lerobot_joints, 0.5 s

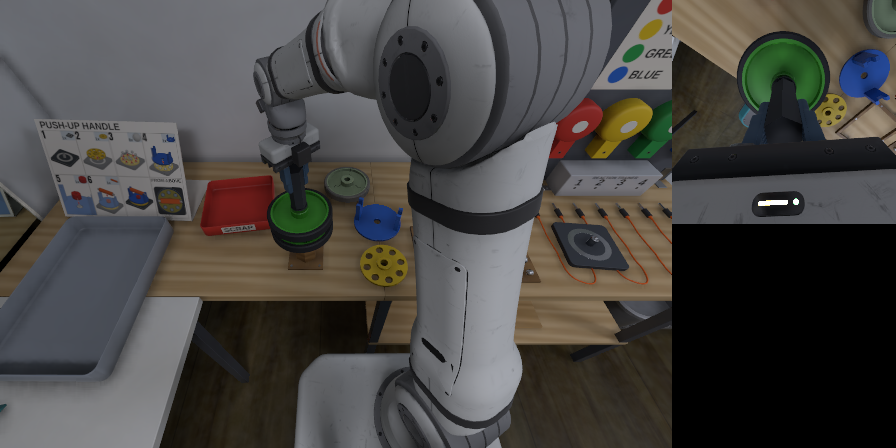R joints -29 15 104 0 61 167, 478 234 295, 0 0 -100, 68 -74 0, 32. Torso joints 517. Base. Camera -1 149 742, 63 0 -78, -1 -100 0
{"j1.pos": -29.4, "j2.pos": 14.6, "j3.pos": 104.4, "j4.pos": -0.3, "j5.pos": 61.1, "j6.pos": 167.0, "grip.pos": 29, "t1.pos": 516.6, "forward.pos": 0.0, "left.pos": 0.0, "turn_left.pos": 0.0}

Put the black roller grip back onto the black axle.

{"j1.pos": -29.4, "j2.pos": 14.6, "j3.pos": 104.4, "j4.pos": -0.2, "j5.pos": 61.0, "j6.pos": 168.1, "grip.pos": 41, "t1.pos": 516.5, "forward.pos": 0.0, "left.pos": 0.0, "turn_left.pos": 0.0}
